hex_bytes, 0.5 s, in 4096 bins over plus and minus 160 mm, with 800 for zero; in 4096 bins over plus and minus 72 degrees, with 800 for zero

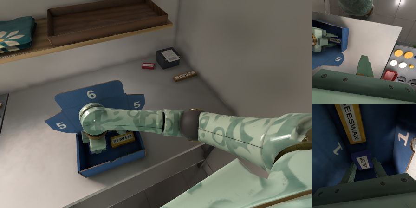R -232 566 250, -27 96 5, 33 14 -93, 47. L -430 367 129, 12 99 10, -93 15 -35, 0. Base. Camera 622, 0 78 62, 100 0 0

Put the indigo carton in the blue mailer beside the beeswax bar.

8537D793F8008008009B2800800800800800800FF3800800800
